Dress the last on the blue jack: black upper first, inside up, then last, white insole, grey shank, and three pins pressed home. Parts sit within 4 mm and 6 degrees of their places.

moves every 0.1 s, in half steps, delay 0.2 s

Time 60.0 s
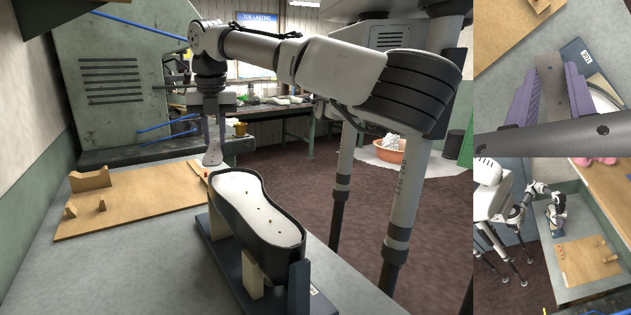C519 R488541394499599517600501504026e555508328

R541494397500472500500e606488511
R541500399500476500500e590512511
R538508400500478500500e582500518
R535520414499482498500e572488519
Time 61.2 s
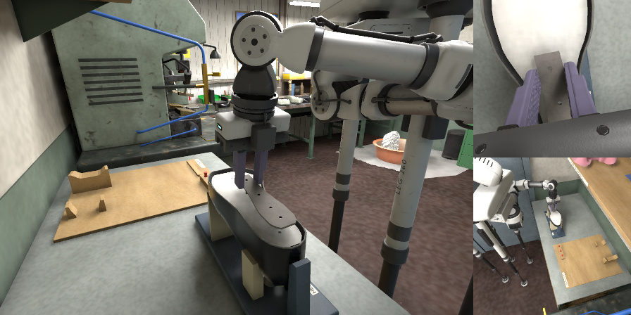C519 R505548351493598516591499541026e597510332

R500518500498500501500
R500522500
R500520500
R500516500
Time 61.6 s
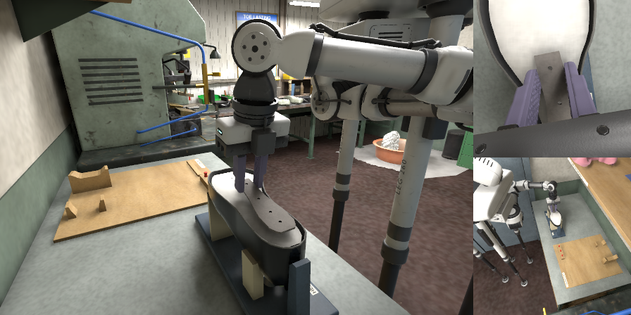C519 R505550351493599516591500541026e597511332

R500512500
hold
hold
hold
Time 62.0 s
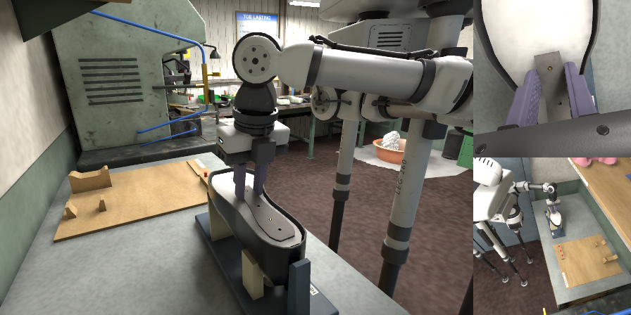C519 R505553351493599515591500541026e597513331

R500500500500500500510
hold
hold
hold
hold
